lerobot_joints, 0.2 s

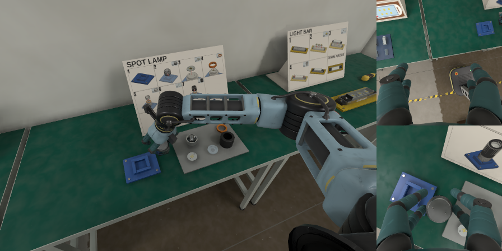R joints 74 38 -85 102 -119 71 -46, 534 -90 86, 36 15 -92, 38 -92 0, 41, tips 19 -29 131, 19 29 131, -19 33 132, -19 -33 131. L joints 64 136 -41 135 -52 73 -95, 302 392 321, 40 -12 -91, -23 -97 3, 112, tips 19 66 131, 19 -66 131, -19 -66 131, -19 66 131. Torso joints 680. Base. Head -23 46. Camera 127 -30 581, 64 -27 -72, -39 -92 0
{"right_j1.pos": 74.5, "right_j2.pos": 38.3, "right_j3.pos": -85.3, "right_j4.pos": 102.4, "right_j5.pos": -118.9, "right_j6.pos": 70.9, "right_j7.pos": -45.7, "right_grip.pos": 37, "right_thumb_x.pos": 18.6, "right_thumb_y.pos": -28.6, "right_thumb_z.pos": 131.0, "right_index_x.pos": 18.6, "right_index_y.pos": 28.9, "right_index_z.pos": 131.4, "right_middle_x.pos": -18.6, "right_middle_y.pos": 32.6, "right_middle_z.pos": 131.5, "right_ring_x.pos": -18.6, "right_ring_y.pos": -32.5, "right_ring_z.pos": 131.5, "left_j1.pos": 64.4, "left_j2.pos": 136.5, "left_j3.pos": -40.9, "left_j4.pos": 134.5, "left_j5.pos": -51.7, "left_j6.pos": 72.9, "left_j7.pos": -94.7, "left_grip.pos": 100, "left_thumb_x.pos": 18.6, "left_thumb_y.pos": 66.1, "left_thumb_z.pos": 131.0, "left_index_x.pos": 18.6, "left_index_y.pos": -66.1, "left_index_z.pos": 131.0, "left_middle_x.pos": -18.6, "left_middle_y.pos": -66.1, "left_middle_z.pos": 131.0, "left_ring_x.pos": -18.6, "left_ring_y.pos": 66.2, "left_ring_z.pos": 131.0, "t1.pos": 679.9, "forward.pos": 0.0, "left.pos": 0.0, "turn_left.pos": 0.0, "pan.pos": -22.9, "tilt.pos": 46.0}

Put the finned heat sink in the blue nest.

{"right_j1.pos": 74.6, "right_j2.pos": 29.0, "right_j3.pos": -85.9, "right_j4.pos": 98.5, "right_j5.pos": -120.9, "right_j6.pos": 72.6, "right_j7.pos": -41.4, "right_grip.pos": 37, "right_thumb_x.pos": 18.6, "right_thumb_y.pos": -28.4, "right_thumb_z.pos": 131.7, "right_index_x.pos": 18.6, "right_index_y.pos": 29.2, "right_index_z.pos": 131.5, "right_middle_x.pos": -18.6, "right_middle_y.pos": 18.6, "right_middle_z.pos": 128.5, "right_ring_x.pos": -18.6, "right_ring_y.pos": -18.5, "right_ring_z.pos": 128.5, "left_j1.pos": 64.5, "left_j2.pos": 136.5, "left_j3.pos": -41.0, "left_j4.pos": 134.5, "left_j5.pos": -51.6, "left_j6.pos": 72.9, "left_j7.pos": -94.8, "left_grip.pos": 100, "left_thumb_x.pos": 18.6, "left_thumb_y.pos": 66.1, "left_thumb_z.pos": 131.0, "left_index_x.pos": 18.6, "left_index_y.pos": -66.2, "left_index_z.pos": 131.0, "left_middle_x.pos": -18.6, "left_middle_y.pos": -66.2, "left_middle_z.pos": 131.0, "left_ring_x.pos": -18.6, "left_ring_y.pos": 66.2, "left_ring_z.pos": 131.0, "t1.pos": 679.9, "forward.pos": 0.0, "left.pos": -0.2, "turn_left.pos": 0.0, "pan.pos": -22.9, "tilt.pos": 46.0}
